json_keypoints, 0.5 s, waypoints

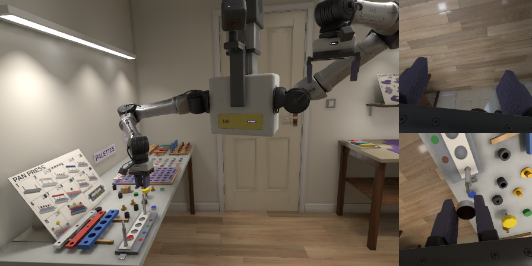R 378 -350 943, 0 0 -100, 15 -99 0, 25. L 342 336 1348, 0 0 -100, 0 -100 0, 94. Base. Camera 1069 288 1333, -88 -44 -19, -44 90 -5
{"right": {"points": [377.8, -350.2, 1063.1, 374.2, -327.4, 943.2, 381.1, -371.8, 943.0]}, "left": {"points": [341.7, 335.9, 1467.7, 341.9, 279.0, 1347.6, 341.7, 393.0, 1347.7]}, "base": [0.0, 0.0, 0.000]}

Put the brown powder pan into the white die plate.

{"right": {"points": [418.6, -340.4, 999.5, 415.4, -319.1, 879.6, 421.9, -360.5, 879.4]}, "left": {"points": [341.6, 336.1, 1467.5, 341.8, 279.2, 1347.5, 341.6, 393.2, 1347.5]}}
